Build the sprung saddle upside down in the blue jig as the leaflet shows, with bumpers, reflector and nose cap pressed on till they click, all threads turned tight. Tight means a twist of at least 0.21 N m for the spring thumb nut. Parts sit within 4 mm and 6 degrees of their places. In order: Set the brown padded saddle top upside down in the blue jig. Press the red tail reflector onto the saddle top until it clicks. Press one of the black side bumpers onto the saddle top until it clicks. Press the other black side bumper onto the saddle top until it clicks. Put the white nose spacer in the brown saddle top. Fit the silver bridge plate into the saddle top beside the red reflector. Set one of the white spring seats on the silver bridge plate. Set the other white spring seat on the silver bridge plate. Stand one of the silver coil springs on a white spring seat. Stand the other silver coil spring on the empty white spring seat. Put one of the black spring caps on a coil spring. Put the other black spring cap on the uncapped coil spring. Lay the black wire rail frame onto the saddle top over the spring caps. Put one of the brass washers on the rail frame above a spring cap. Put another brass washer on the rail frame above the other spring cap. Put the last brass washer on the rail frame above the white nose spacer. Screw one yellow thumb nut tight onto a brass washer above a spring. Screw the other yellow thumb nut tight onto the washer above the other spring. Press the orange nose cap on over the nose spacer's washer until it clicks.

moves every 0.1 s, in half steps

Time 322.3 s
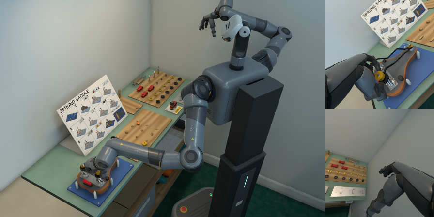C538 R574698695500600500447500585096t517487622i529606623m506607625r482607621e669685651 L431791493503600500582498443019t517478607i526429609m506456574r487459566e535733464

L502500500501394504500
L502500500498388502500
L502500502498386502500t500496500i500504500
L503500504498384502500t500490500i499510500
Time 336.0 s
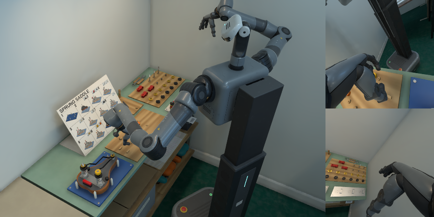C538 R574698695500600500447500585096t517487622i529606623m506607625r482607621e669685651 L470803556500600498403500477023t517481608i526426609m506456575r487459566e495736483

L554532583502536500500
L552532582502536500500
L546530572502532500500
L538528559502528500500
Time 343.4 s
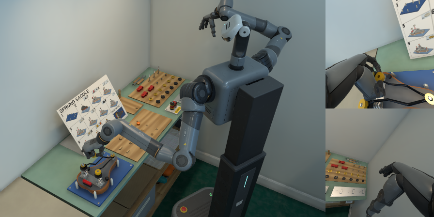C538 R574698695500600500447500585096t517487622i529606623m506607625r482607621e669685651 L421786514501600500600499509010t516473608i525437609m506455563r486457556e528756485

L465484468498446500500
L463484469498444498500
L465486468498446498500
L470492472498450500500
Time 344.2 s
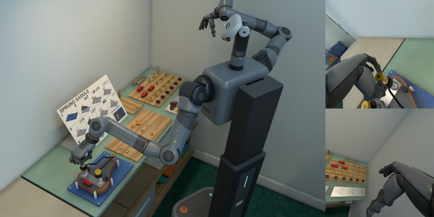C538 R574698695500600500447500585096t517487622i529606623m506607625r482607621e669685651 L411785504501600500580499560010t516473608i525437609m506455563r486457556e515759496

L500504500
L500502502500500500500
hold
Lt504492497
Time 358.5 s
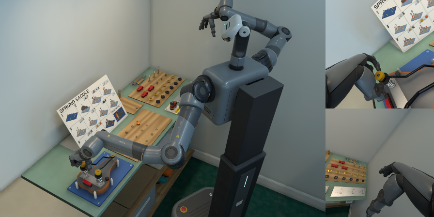C538 R573698695500600500447500585096t517487622i529606623m506607625r482607621e669685651 L411791504502600500591498458019t517479608i526429609m506456574r487460566e517734468

L502500502500396502500t500490500i499509500
L502500502499428504500t500497499i500502499
L500500502498476502500t501497498i500503497m500500497r500500498
L498502502500532500500t502495497i500505496r500500497
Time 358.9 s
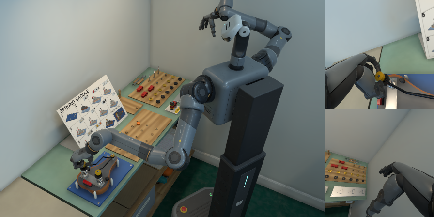C538 R574699695500600500447500585096t517487622i529606623m506607625r482607621e669685651 L411791504501600501600499507012t516474607i526434608m506456574r487460566e520744474

L498502500500578500500t502497499i500503499m500500497
L498500498500598500500i500502500m500500497r500500497e470428460
L498500498500598498500i500503499m500500497r500500497
L498500502500596498500t500497499i500504499m500500497
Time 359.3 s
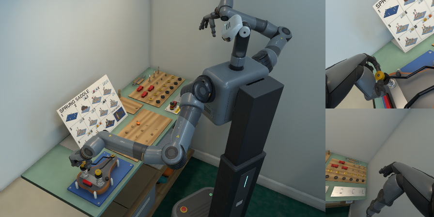C538 R574698695500600500447500585096t517487622i529606623m506607625r482607621e669685651 L411791504502600500584498446010t518472607i526434608m506456570r487460562e514731467

L499500504500598500500t500496498i500505498m500500497r500500497
L499498506502600500500m500500497
L499498506504600497500t500492498i499508498m500500497r500499497
L501500506502604498500m500500497
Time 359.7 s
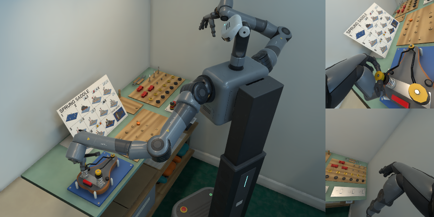C538 R573698695500600500447500585096t517487622i529606623m506607625r482607621e669685651 L410791505502600499525499403009t517472606i526435607m506456566r487460559e498727474

L501500506500606500500
L503500506500606500500m500499498r500499499
L503500504500606498500
L502498502498588498500t501495499i500504499
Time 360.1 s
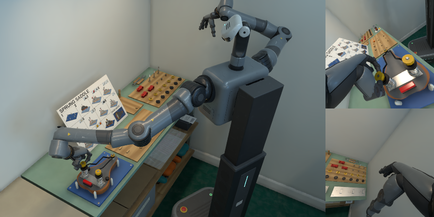C538 R573698695500600500447499585096t517487622i529606623m506607625r482607621e669685651 L410791506501600500448501415009t516472607i526436608m506455564r487458557e478724494

L502498500498550500500t500499500i500501500m500501501r500501500
L502498500498518500500t500501500i500499500
Lt500502500
Lt500503500i500498499
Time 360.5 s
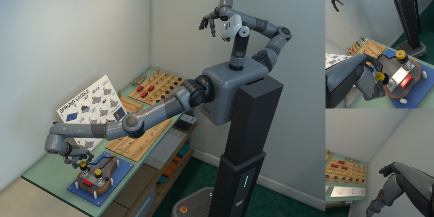C538 R574698695500600500447500585096t517487622i529606623m506607625r482607621e669685651 L410791506501600500430501429011t516473608i526434609m506456564r487459557e474722501

Lt500503500i500497499
Lt500504499i500496499
Li500497500m500500503r500500503
L500502498498484500500t501502500i500498501m500500506r500501505
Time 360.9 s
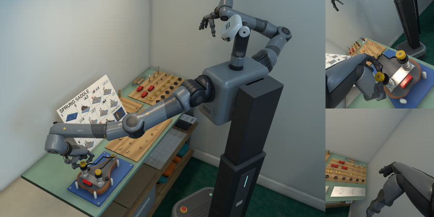C538 R573698695500600500447500585096t517487622i529606623m506607625r482607621e669685651 L410791506501600499430500429017t516477607i526431608m506456565r487459558e474722501

L498502498498442500500i500498501m500500506r500501506
L497502496498406502500m500500506r500500506
L501498494500394502500m500500505
L501496494502390502500r500500503
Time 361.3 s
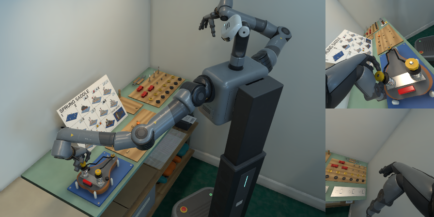C538 R573698695500600500447500585096t517487622i529606623m506607625r482607621e669685651 L410791505502600498481498402019t517478607i526429609m506457573r487460565e487726484

L499496494503388504500e601510415
L499498496501392504500r500500501
L501500496500396502500
L502500498502400502500e579522469
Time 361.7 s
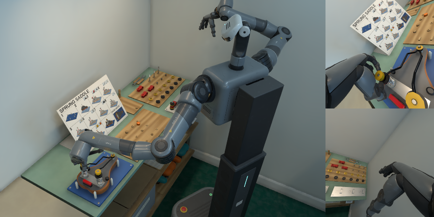C538 R574698695500600500447500585096t517487622i529606623m506607625r482607621e669685651 L410791504503600498559497419019t517478607i526429609m506457574r487460566e507726469

L504500499503406504500e567542489
L502500500501408504500
L502500500500404502500
L502500502500396502500t500499500i500501500e527580549
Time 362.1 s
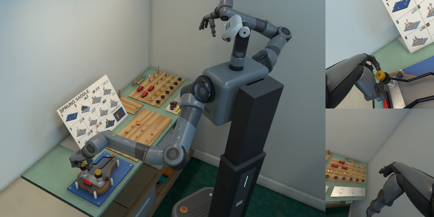C538 R574698695500600500447500585096t517487622i529606623m506607625r482607621e669685651 L411791503502600501597498477019t517478607i526429609m506457574r487460567e518736469

L503500504498392502500t500494500i499506500
L503500504498394502500t500489500i499511500
L502500502498428502500t501498500i500501500
L500502502498478500500t501497499i500502498m500500498r500500498
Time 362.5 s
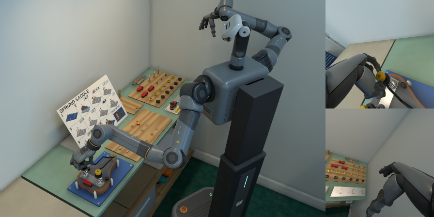C538 R574699695500600500447500585096t517487622i529606623m506607625r482607621e669685651 L411791504500600502589499546011t516473608i526435609m506457574r487460567e518751482

L498502500498534498500t503494497i500504496m500500497r500500497
L496502501498580500500t502493497i500506497e515452445
L496500501500602500500t501493498i499506498m500500497r500500497
L496500503500608500500t501493498i500507498m500500497r500500497
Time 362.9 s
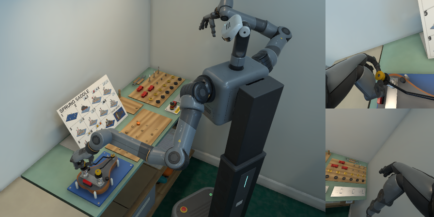C538 R574698695500600500447500585096t517487622i529606623m506607625r482607621e669685651 L411791504501600500600499500010t518472607i526434608m506457571r487460563e520742473

L498500502500602500500m500500497
L498500500502594500500t501492498i499508498m500500497r500500497e458432475
L498500500502592498500m500500497
L500500502500594500500m500500497r500500497
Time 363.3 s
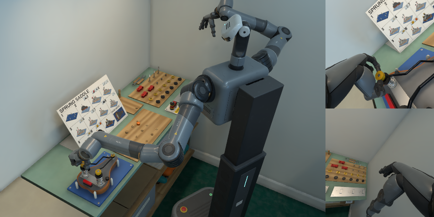C538 R574698695500600500447500585096t517487622i529606623m506607625r482607621e669685651 L410791504502600499574498433010t517472607i526434608m506456567r487460560e511728467

L501502504502600500500m500500497r500499498
L501500506502606498500
L501500506500608498500
L501502506500608498500m500499499r500499499
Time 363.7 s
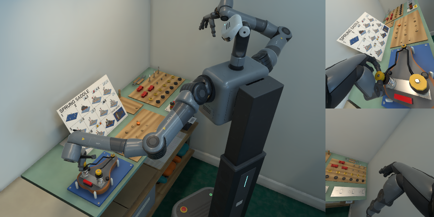C538 R574698695500600500447500585096t517487622i529606623m506607625r482607621e669685651 L410791505501600499505499400009t517472607i526435608m506456565r487459558e493726478

L501500506500598500500t501494498i499506498
L500498502500562500500t500498500i500502500m500499500
L500498500498522498500t500501500i500499500m500501501r500501501
Li500498500r500501501
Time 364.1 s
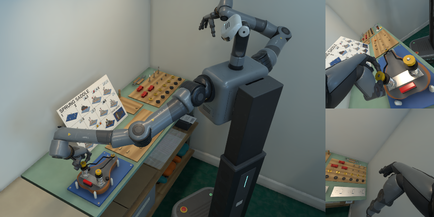C538 R573699695500600500447500585096t517487622i529606623m506607625r482607621e669685651 L410791506501600499459500409011t517473607i526434609m506456564r487458557e481724490

L502500498498500500500t500502500i500498499
Lt500503501i500498500
Lt500504500i500497500
hold
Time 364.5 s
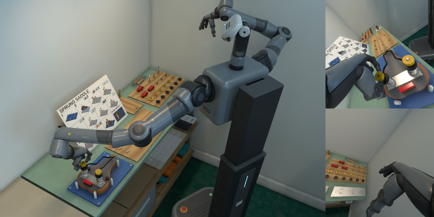C538 R574698695500600500447500585096t517487622i529606623m506607625r482607621e669685651 L410791505501600499459499409015t516476608i526431609m506457565r487459558e481724490

Lm500500505r500501504
L500502500500474500500t501501500i500499500m500500506r500501506
L500502498500428502500t501501500m500500506
L501500494500396502500m500499505r500500505
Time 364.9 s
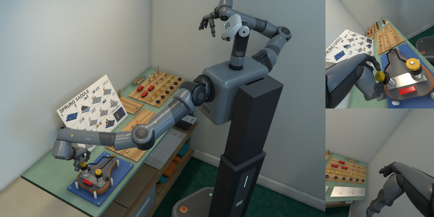C538 R573699695500600500447500585096t517487622i529606623m506607625r482607621e669685651 L410792506501600498482499402018t517478607i526429609m506457571r487460563e487725483

L501496492502384502500m500499504
L501496494502386502500e597498428
L501498496500398502500e584498448
L502500500500406502500m500500501e575524474
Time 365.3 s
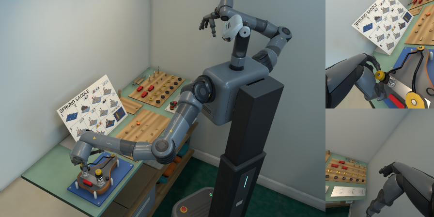C538 R574698695500600500447500585096t517487622i529606623m506607625r482607621e669685651 L411791504502600499560498420019t517478607i526429609m506456574r487460566e507726468

L500500500502408502500
L502500500503408504500e553544503
L504500499501406504500t500495500i500505500
L504500501498396502500t500490500i499510500
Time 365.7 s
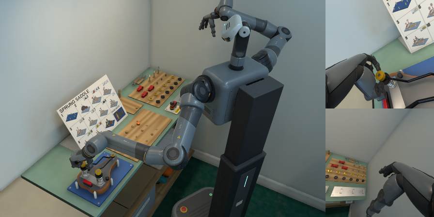C538 R574698695500600500447500585096t517487622i529606623m506607625r482607621e669685651 L411791503502600501597499478018t517478607i526430609m506456575r487460566e519736469

L503498504498410502500t500498500i500501500
L499500504498458502500t501497499i500503498m500500498r500500498
L498502502498516500500t502495497i500505496m500500497r500500497
L498502500500568500500t501492497
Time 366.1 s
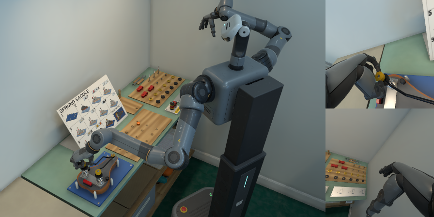C538 R573699695500600500447500585096t517487622i529606623m506607625r482607621e669685651 L411791504501600501600499510011t517473607i526435607m506456573r487460565e520743474

L498500498500596500500t501491498i500507498m500500497r500500497
L498500498500596500500m500500497r500500497e467420462
L498500498500592498500m500500497
L496500501500592498500m500500497r500500497e446466505
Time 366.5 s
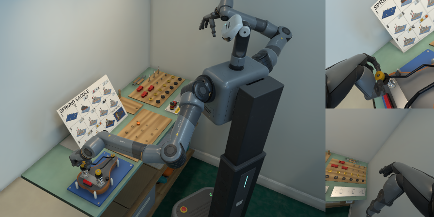C538 R574698695500600500447500585096t517487622i529606623m506607625r482607621e669685651 L411791504502600499582498443009t517471607i526435608m506456570r487460561e513727466

L496502503502592500500i500508497m500500497
L499500504502596500500
L499500506502604498500m500500497r500499498
L501502506500608498500
